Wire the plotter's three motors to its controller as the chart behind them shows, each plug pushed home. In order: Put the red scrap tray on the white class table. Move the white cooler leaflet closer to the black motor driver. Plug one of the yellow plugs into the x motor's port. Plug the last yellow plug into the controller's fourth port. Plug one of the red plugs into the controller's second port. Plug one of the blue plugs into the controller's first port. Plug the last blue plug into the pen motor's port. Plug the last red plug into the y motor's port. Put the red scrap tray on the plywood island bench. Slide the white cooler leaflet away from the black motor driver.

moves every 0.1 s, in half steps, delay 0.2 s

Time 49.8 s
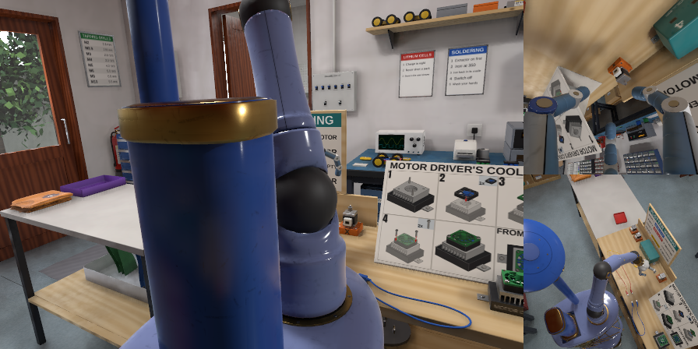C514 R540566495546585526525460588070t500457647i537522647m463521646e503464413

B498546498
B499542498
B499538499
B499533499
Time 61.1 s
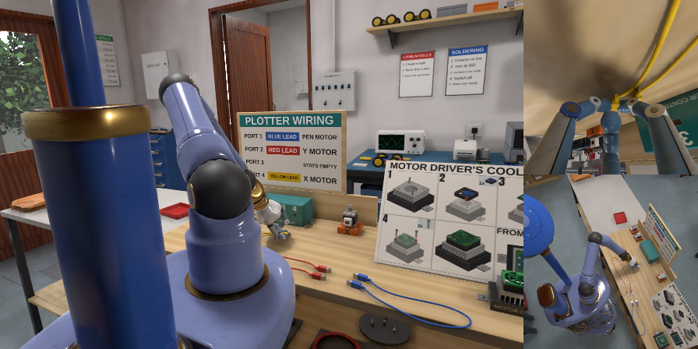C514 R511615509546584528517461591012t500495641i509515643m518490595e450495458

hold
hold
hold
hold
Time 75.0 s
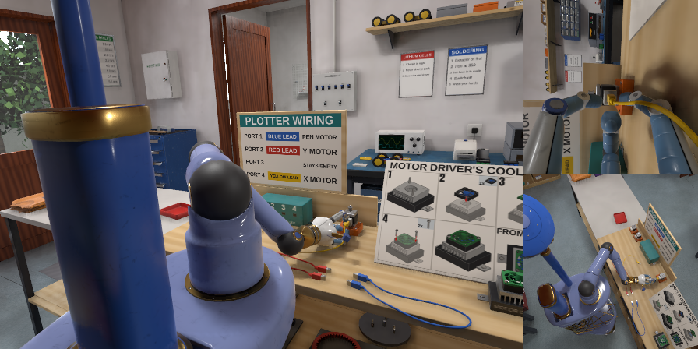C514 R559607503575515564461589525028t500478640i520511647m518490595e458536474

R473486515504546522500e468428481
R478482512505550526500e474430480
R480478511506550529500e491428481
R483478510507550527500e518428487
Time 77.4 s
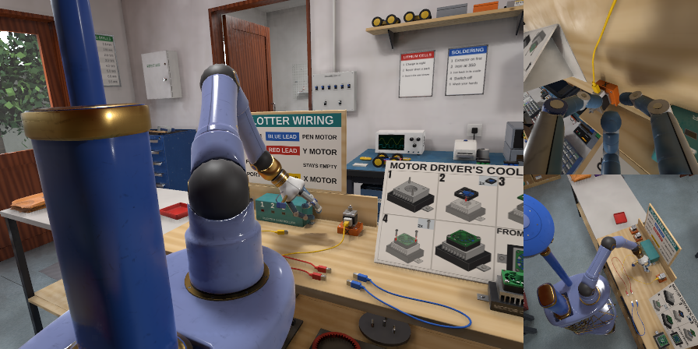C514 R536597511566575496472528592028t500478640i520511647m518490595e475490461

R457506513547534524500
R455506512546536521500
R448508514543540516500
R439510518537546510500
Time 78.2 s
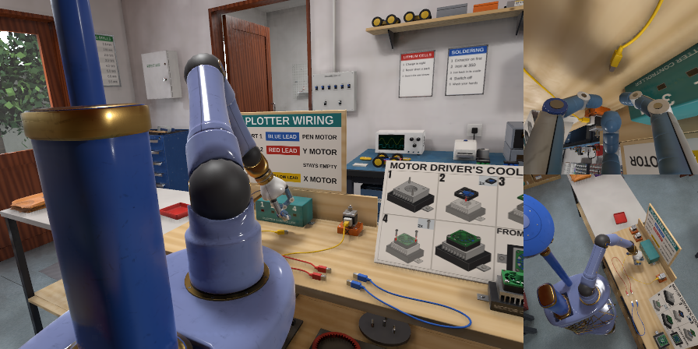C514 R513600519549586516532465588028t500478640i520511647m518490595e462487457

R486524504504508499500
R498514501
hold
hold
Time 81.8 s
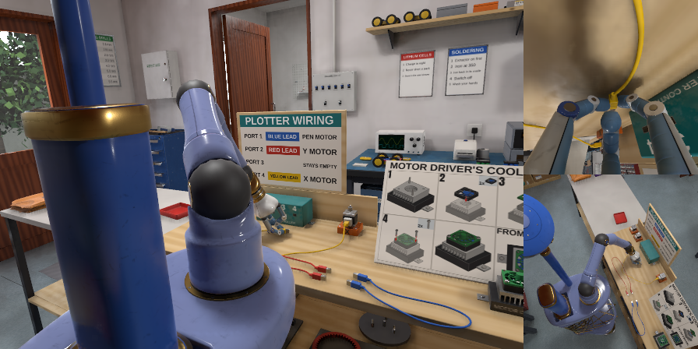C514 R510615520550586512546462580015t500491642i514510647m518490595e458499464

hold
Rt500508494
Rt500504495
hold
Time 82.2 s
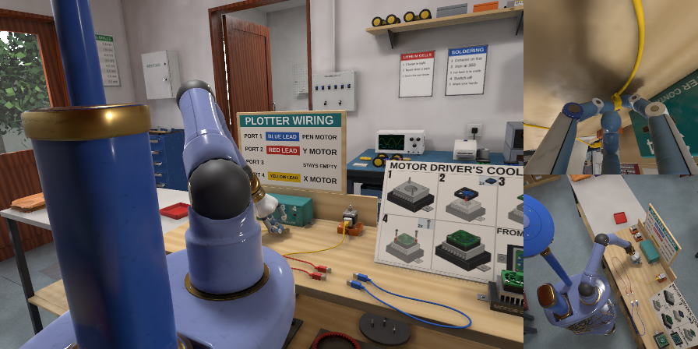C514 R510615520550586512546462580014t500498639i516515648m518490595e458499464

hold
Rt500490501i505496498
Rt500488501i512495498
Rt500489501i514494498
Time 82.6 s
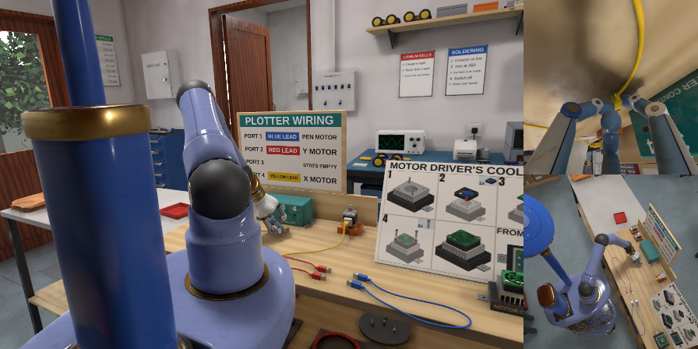C514 R510615520550586512546462580014t500497637i516514648m518490595e458499464

Rt500489500i513495498
Rt500489501i510497499
R500502500t500493502i505500502
Rt500498501i496502503
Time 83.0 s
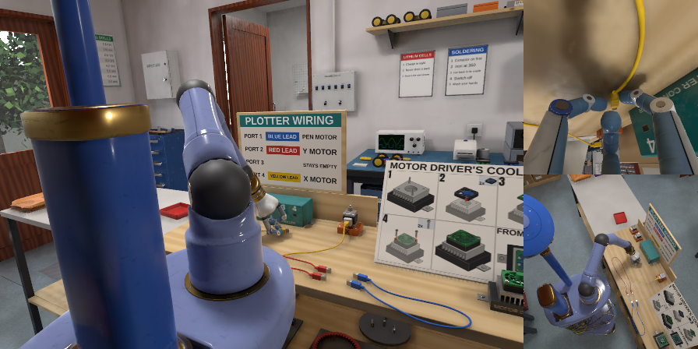C514 R510615520550586512546462580025t500484638i524509645m518490595e458499464

Ri488503502
Rt500501500i486507501
Ri486507500
Ri499501501
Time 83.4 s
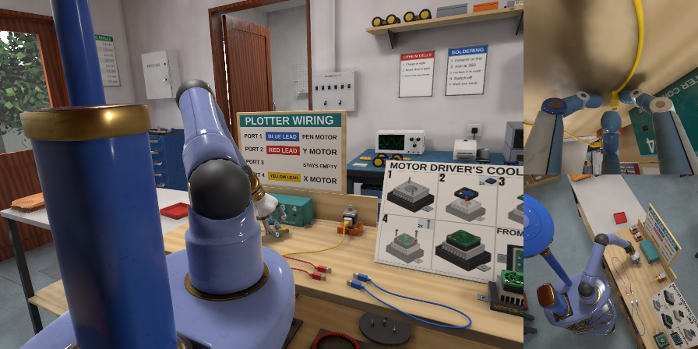C514 R510615520550586512546462580027t500478640i518511646m518490595e458499464

Ri506497500
Ri509496500
R500498500i506498500
R501494502500498500500
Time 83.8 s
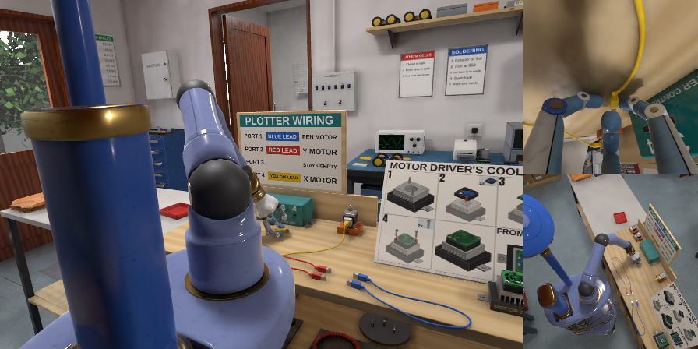C514 R510615520550586512546462580025t500478640i513514647m518490595e458499464

R502490507500494500500
R506492510499486502500
R506496510499478504500
R504498507501484502500
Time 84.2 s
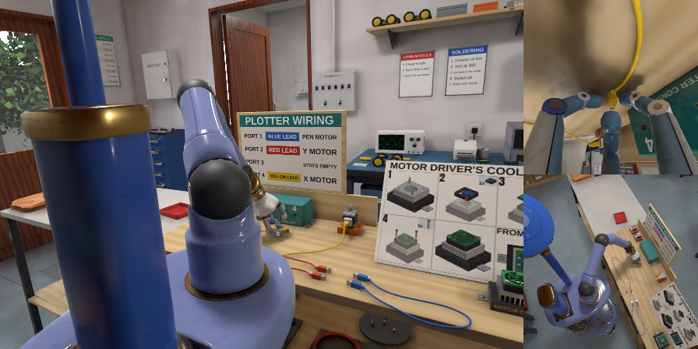C514 R510614521550586513544462581027t500478640i519512647m518490595e459498464

hold
R500500500500498500500
R501500498
hold
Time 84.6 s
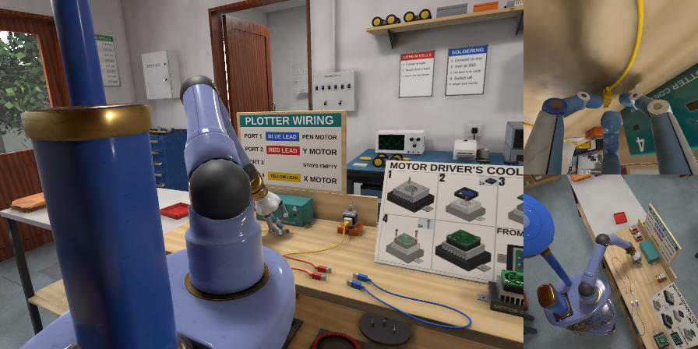C514 R511614523547586518536462585027t500478640i519512647m518490595e461497463

hold
R498504499
R498508499
R498508499
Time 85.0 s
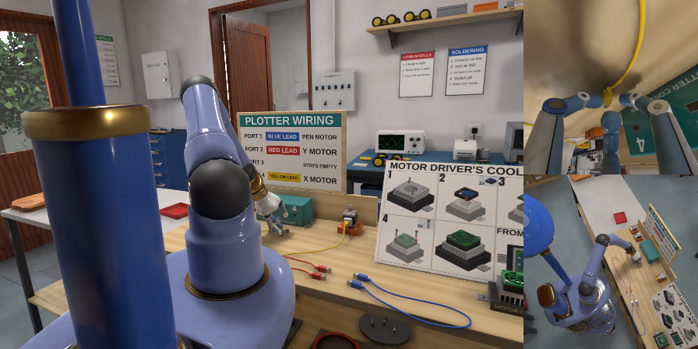C514 R511614522547586518536462585027t500478640i519512647m518490595e461497463

hold
hold
Ri501499500
Rt500511499i492495500
Rt500514501i485490492
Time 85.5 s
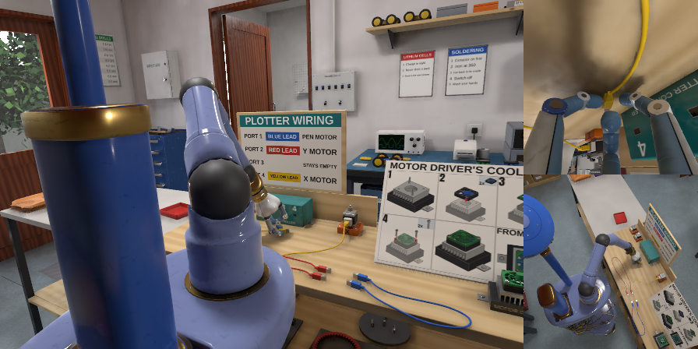C514 R511615522547586518536462585027t500478640i519512647m518490595e461498464

Rt500514500i485490491
Rt500511499i485491490
Rt500517493i487489490
Rt500522487
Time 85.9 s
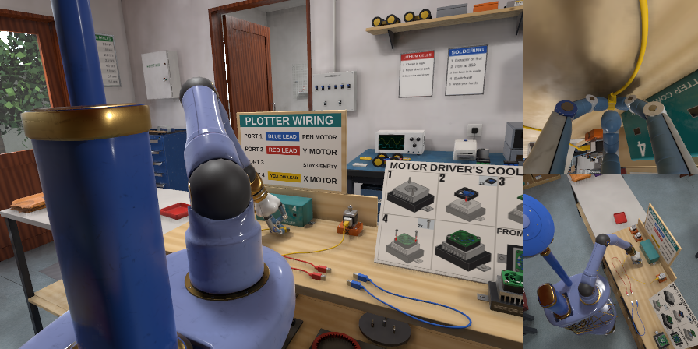C514 R511615522547586518536462585014t500488642i511509644m518490595e461498464

Rt500522487i488486490
hold
Rt500516489
Rt500511492
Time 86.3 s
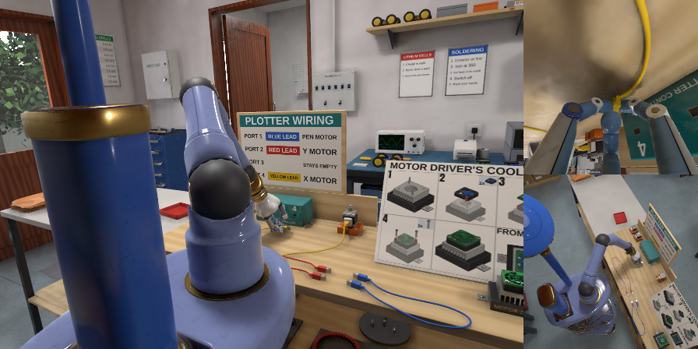C514 R511615522547586518536462585012t500496640i509516644m518490595e461498464

hold
hold
hold
hold
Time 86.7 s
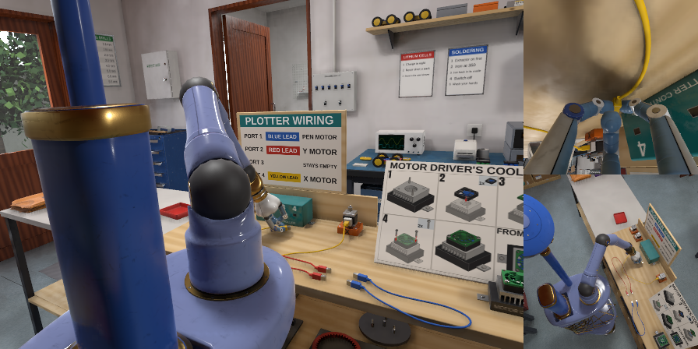C514 R511615522547586518536462585012t500497640i509517644m518490595e461498464

hold
hold
hold
R500488500
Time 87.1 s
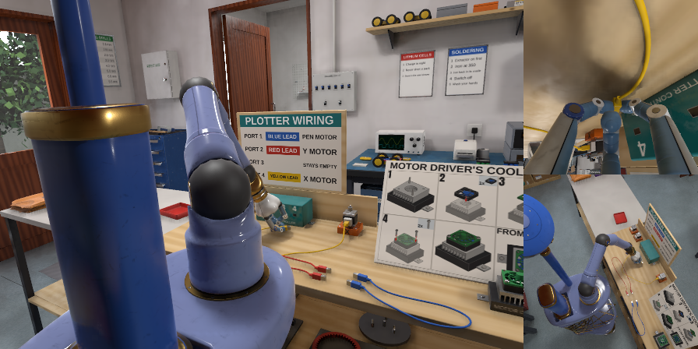C514 R511615522547586518536462585012t500497640i509517644m518490595e461498464

R500476500498498499500
R504464499492492498500
R507456498484484498500
R509456498472472496500
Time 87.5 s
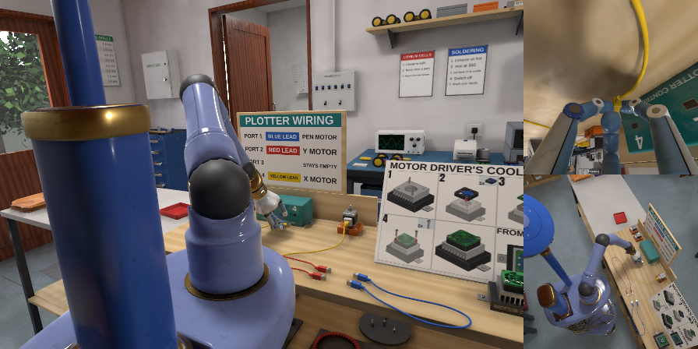C514 R511611522547587518533464587012t500497640i509517644m518490595e462494462

R513462499462464493500
R513470499457460490500
R511476499454462485500
R508482500454466481500
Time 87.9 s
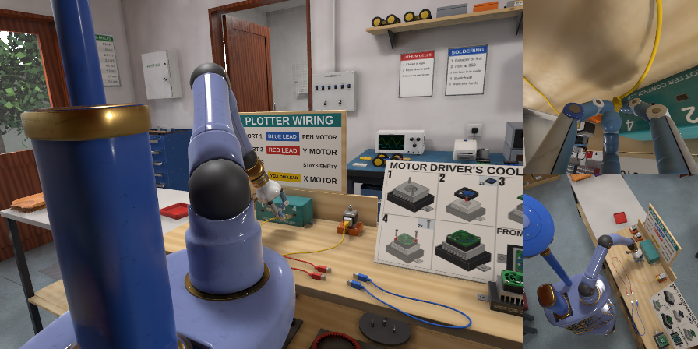C514 R513603522547588510513482598012t500497640i509517644m518490595e469490461

R506490502453468476500
R504494501451470474500
R504494501452470470500
R504496501455472468500
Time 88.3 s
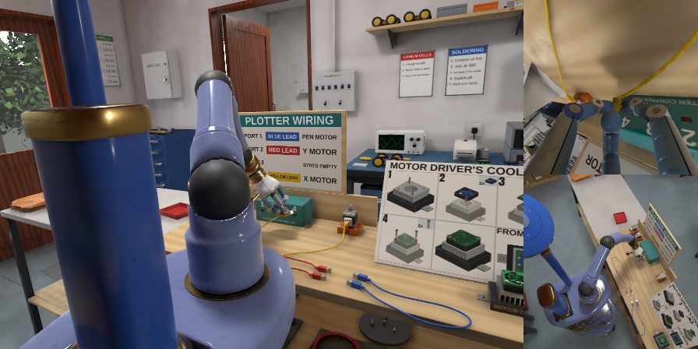C514 R515600521559581494487517598012t500497640i509517644m518490595e470494464

R502496499457472467500
R503496497461470462500
R501496496462470458500
R501498496464470457500
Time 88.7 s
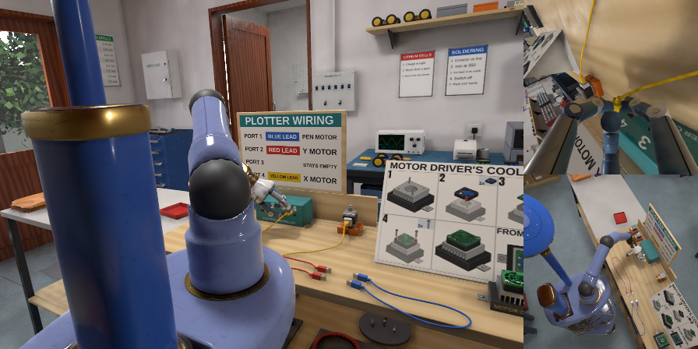C514 R516598521577562485475551582012t500497640i509517644m518490595e465505469

R503500497466470457500
R504506499471474463500
R505512504475480470500
R507518506485486481500
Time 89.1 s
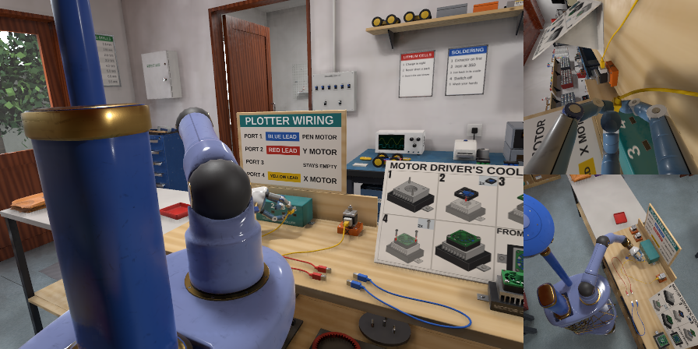C514 R518597521595530494479579558012t500497640i509517644m518490595e453519470

R505516505
R503510503499498498500
hold
hold
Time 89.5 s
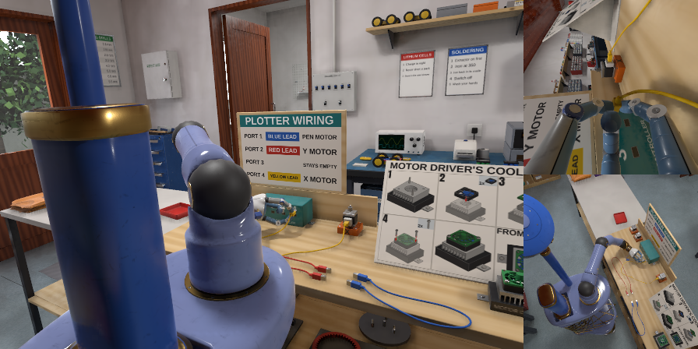C514 R519600522598521498483584551012t500497640i509517644m518490595e451524471

hold
R492508506491502493500
R486520513483504487500
R482530518478506481500
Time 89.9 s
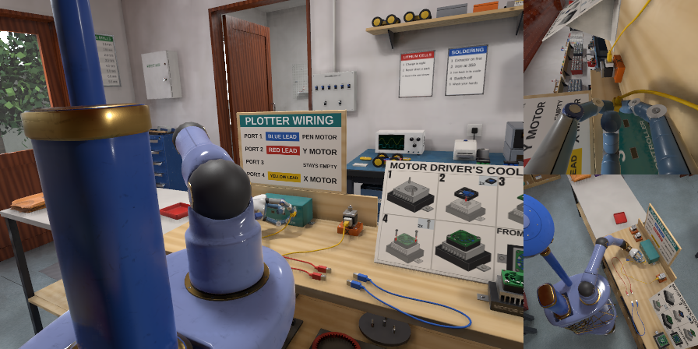C514 R518601522598519497485586549012t500497640i509517644m518490595e451527471

R484530520478506481500
R493520517485504487500
R502508513
hold
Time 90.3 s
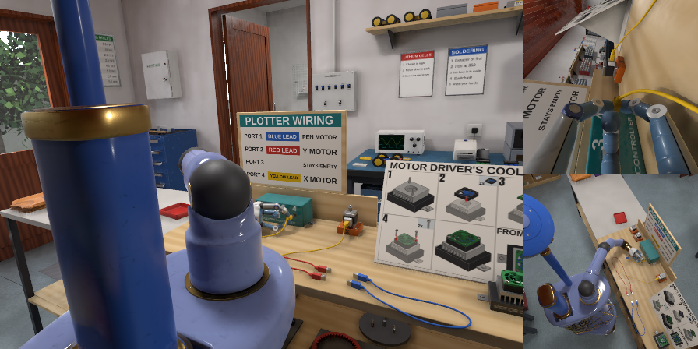C514 R515606526599508491496593537012t500497640i509517644m518490595e453542472

hold
hold
R503500505501498498500
R506500508501496496500
R507500510
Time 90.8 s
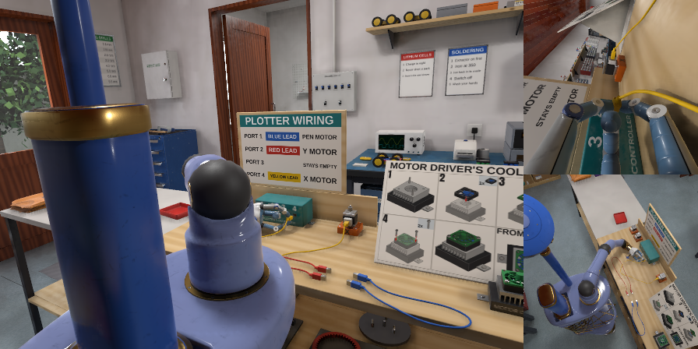C514 R516606527599507491497593536012t500497640i509517644m518490595e454547473

R507500510
R507500510
R506500508
R503500505502498501500
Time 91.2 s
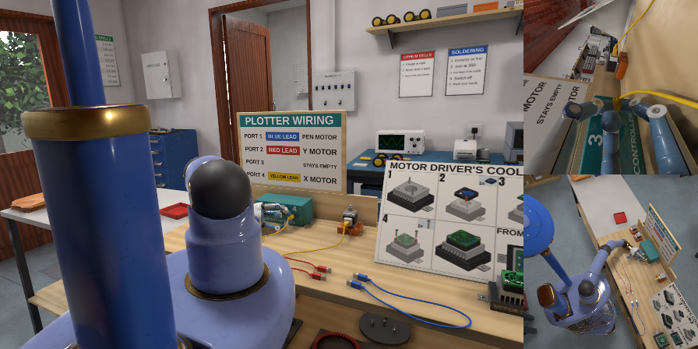C514 R518606530600505492498593536012t500497640i509517644m518490595e456550473

hold
hold
R502498507500498500500
R504498507500492500500
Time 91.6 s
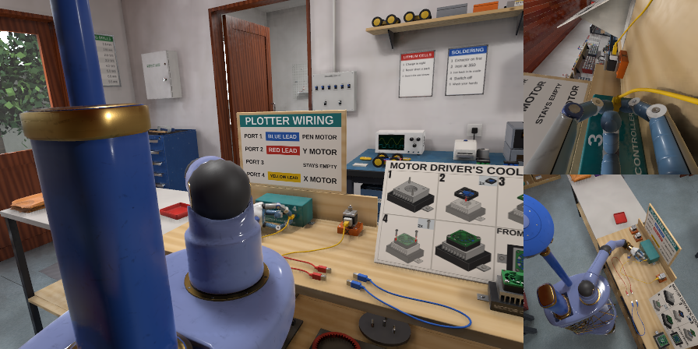C514 R518606530600505493498593537012t500496640i510516644m518490595e456550473

R506498508499478502500
R506498508499464504500
R505498505501454504500
R505498505500450506500
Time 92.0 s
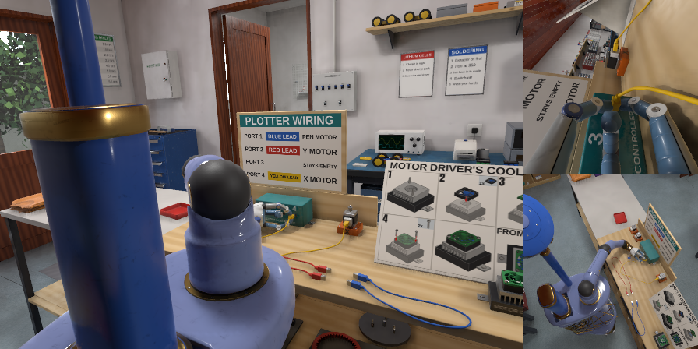C514 R518606530600505500495593536013t500495641i512514645m518490595e453546472

R505498504498450506500
R503500503498450506500
R502502501498450506500e457480475
R502502499498452506500
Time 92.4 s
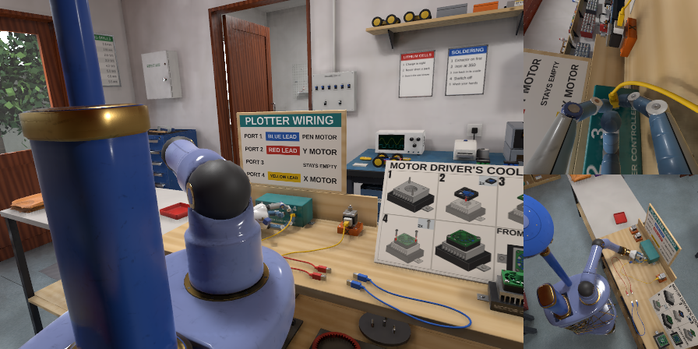C514 R519605531594509533480593532014t500495641i517509645m518490595e442533468

R504502499498460506500
R504502501498470506500
R503504503499482504500
R501504504
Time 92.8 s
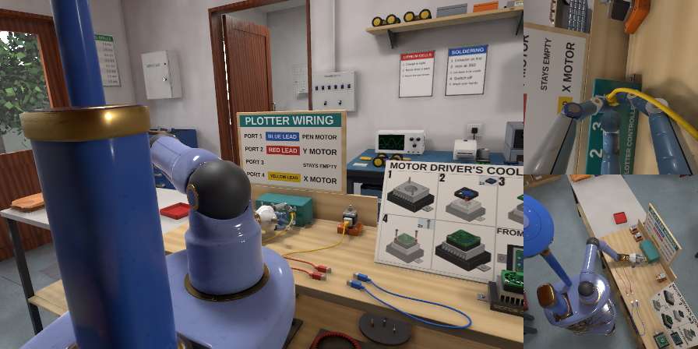C514 R519605531578512561468592522014t500495641i519507645m518490595e434531464

R500502506500498500500
hold
hold
R498502501
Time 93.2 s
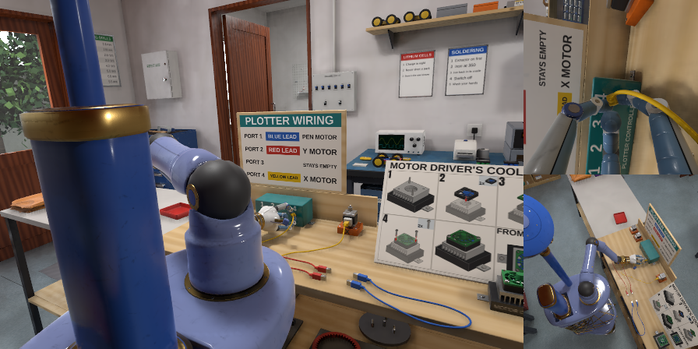C514 R519605530573514566465592520014t500495641i519507645m518490595e434531463

R495502496
R493502490
R492502485
R492500485
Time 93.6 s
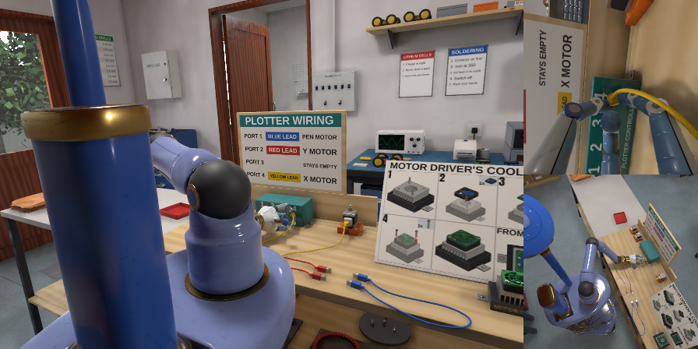C514 R518606530573514567465592520014t500496641i519508645m518490595e433531463

R493500488
R496500493
hold
hold
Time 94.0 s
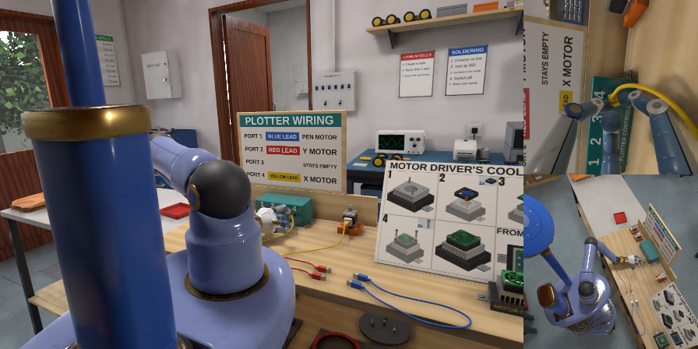C514 R517606527573513567465592520014t500497641i519509646m518490595e432530462

R498498499505506504500
R498498501510514507500
R496498505518524511500
R495498509523532515500
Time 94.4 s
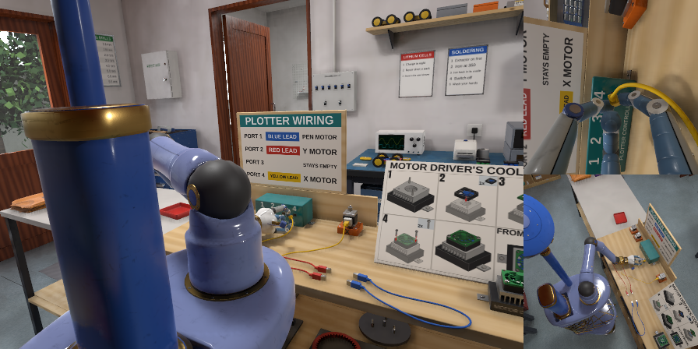C514 R516606527575513565464591523014t500497641i519509646m518490595e432530462

R495498511528538518500
R495498511529540521500
R495498509528540520500
R496498507526536520500
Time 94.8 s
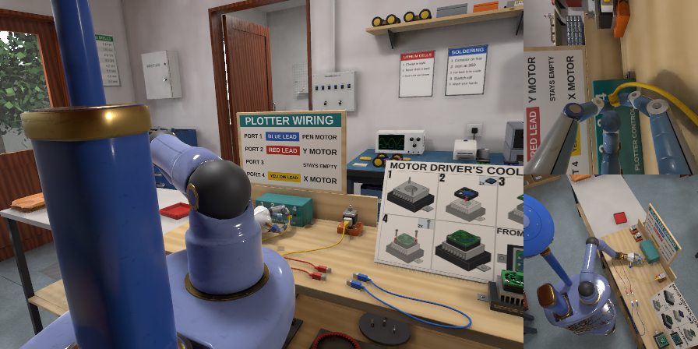C514 R515605528587512548463580547013t500497640i518510646m518490595e436528465

R496498507519526514500
R496498505512518508500
R499500502507510504500
hold
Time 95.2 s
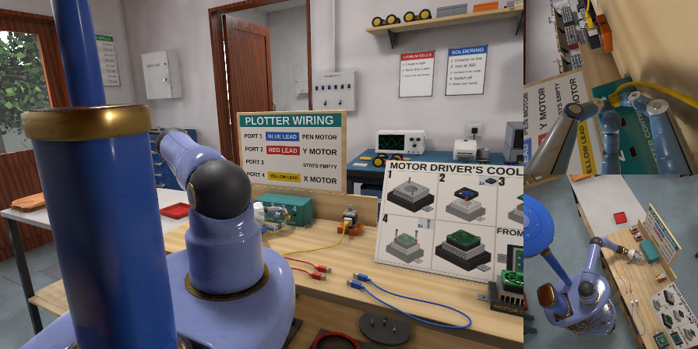C514 R514605530594517530467567566013t500497640i518510646m518490595e441528467

hold
R500498500
hold
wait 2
R504500499
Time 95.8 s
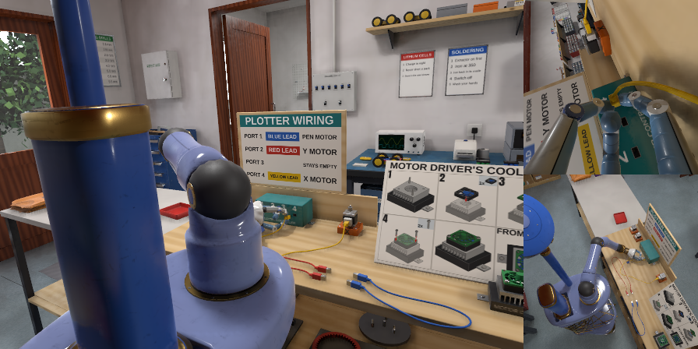C514 R514605530595517527469565569013t500497640i518510646m518490595e442528468

R511502499
R518502497499502498500
R518502497
R515502500501502498500
R510500503
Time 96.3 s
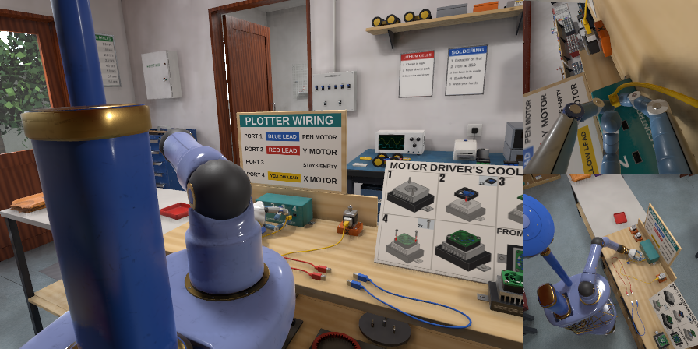C514 R516606529595517526469565569013t500497640i518510646m518490595e443529468

hold
hold
hold
hold
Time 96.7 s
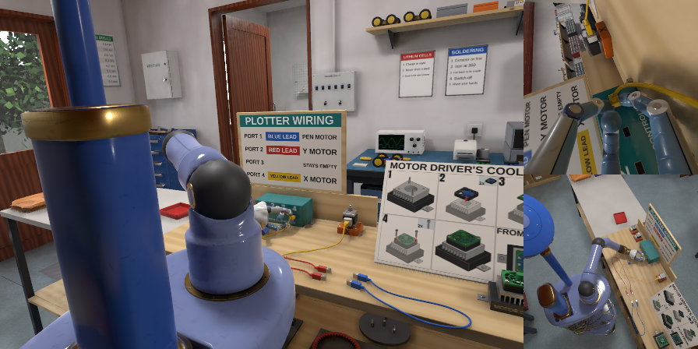C514 R518606530595516525471565570013t500497640i518510646m518490595e444530469

hold
R501500502
R503502505
R506502508
R507500510
R509500511
